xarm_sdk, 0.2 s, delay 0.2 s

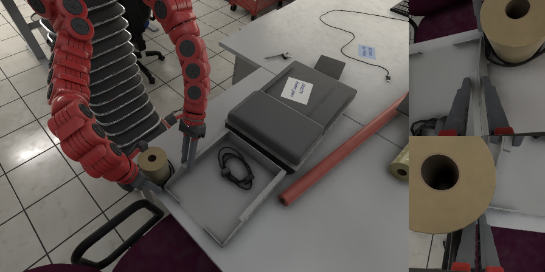R 657 -228 27, 21 36 -91, 96 8 26, 3. L 667 -106 64, 27 -45 -85, -96 -3 -29, 19. Camera 981 -352 730, -42 43 -80, 69 72 2
right.set_servo_cartesian([657.4, -227.8, 27.4, 164.1, -19.1, 100.2])
right.set_gripper_position(37)
left.set_servo_cartesian([666.5, -105.7, 63.6, -161.2, -26.2, -96.6])
left.set_gripper_position(204)

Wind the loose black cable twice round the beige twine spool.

right.set_servo_cartesian([656.9, -226.6, 32.5, 164.1, -19.8, 99.1])
right.set_gripper_position(0)
left.set_servo_cartesian([666.4, -106.0, 63.1, -160.9, -26.2, -96.8])
left.set_gripper_position(144)
